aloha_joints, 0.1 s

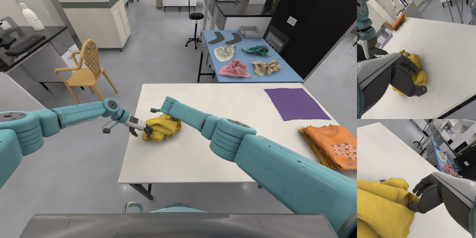R joints 60 -15 -73 29 14 -61 78, 592 14 858, 0 0 -100, 95 -31 0, 30, tips 15 24 124, 21 69 125, 4 69 126. L joints 69 35 -100 60 128 -48 -89, 485 195 837, 0 0 -100, 0 100 0, 46, tips 15 -16 124, 21 -77 125, 4 -78 125. Torso joints 397. Base. Head 0 52. Camera 116 0 1447, 62 0 -79, 0 -100 0
[1.198, 0.605, -1.752, 1.044, 2.237, -0.843, -1.547, 0.48, 0.015, -0.016, 0.124, 0.021, -0.077, 0.125, 0.004, -0.078, 0.125, 1.054, -0.261, -1.277, 0.512, 0.246, -1.066, 1.363, 0.31, 0.015, 0.024, 0.124, 0.021, 0.069, 0.125, 0.004, 0.069, 0.126, 0.397, 0.000, 0.000, 0.000, 0.000, 0.906]

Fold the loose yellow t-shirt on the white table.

[1.195, 0.603, -1.751, 1.039, 2.237, -0.844, -1.550, 0.48, 0.015, -0.016, 0.124, 0.021, -0.078, 0.125, 0.004, -0.078, 0.125, 1.054, -0.261, -1.276, 0.511, 0.246, -1.066, 1.362, 0.22, 0.015, 0.030, 0.124, 0.021, 0.064, 0.125, 0.004, 0.063, 0.126, 0.397, 0.000, 0.000, 0.000, -0.002, 0.906]
